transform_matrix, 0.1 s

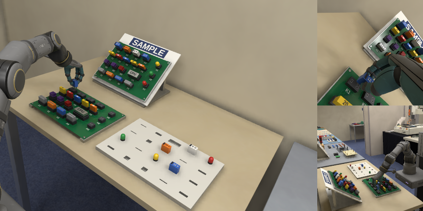R 585 305 49, 1 -1 -100, 100 -2 1, 10, tips 13 28 105, 19 51 105, 5 50 105. Base. Camera -52 -471 581, 74 43 -52, 57 -81 14
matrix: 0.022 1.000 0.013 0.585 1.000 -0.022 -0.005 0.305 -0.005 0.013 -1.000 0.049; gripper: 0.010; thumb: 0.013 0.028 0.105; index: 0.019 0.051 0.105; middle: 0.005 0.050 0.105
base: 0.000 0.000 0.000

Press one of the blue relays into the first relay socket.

matrix: 0.021 1.000 0.017 0.585 1.000 -0.021 -0.001 0.313 -0.001 0.017 -1.000 0.043; gripper: 0.000; thumb: 0.015 0.047 0.098; index: 0.018 0.042 0.102; middle: 0.005 0.041 0.101
